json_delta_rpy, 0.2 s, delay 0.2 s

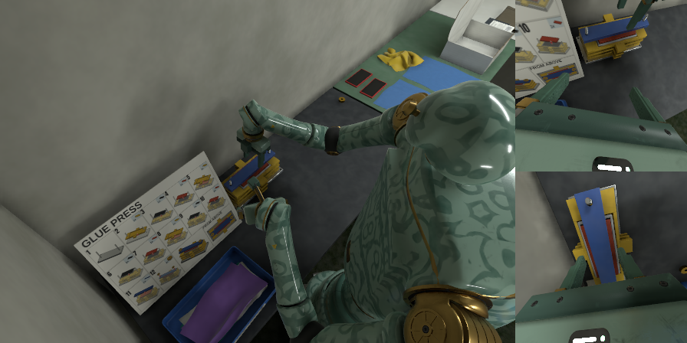R 482 -302 130, 1 0 -100, -87 50 -1, 58. L 414 -88 182, 28 -56 -78, -89 -46 1, 110. Base. Camera 315 383 992, 13 -59 -80, -98 -21 0

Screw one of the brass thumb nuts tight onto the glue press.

{"right": {"position": {"x": -0.4, "y": -1.4, "z": 1.2}, "rotation": {"roll": -0.3, "pitch": -0.1, "yaw": 0.2}}}
